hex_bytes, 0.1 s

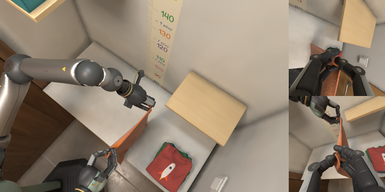R -126 725 46, 38 44 81, 78 32 -54, 0, tips 0 -4 142, 23 1 144, 0 13 148, -23 3 144. L 30 723 236, 57 82 -9, 72 -54 -43, 0, tips 0 3 142, 23 -1 144, 0 -14 148, -23 -1 144. Base. Camera 1176, 1 94 35, 100 -1 0

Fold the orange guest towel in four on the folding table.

7997BF8388427E0828FFF80080080080080080080080080080080080080177F81B8107FE826FFF800800800800800800800800800800800800800800800
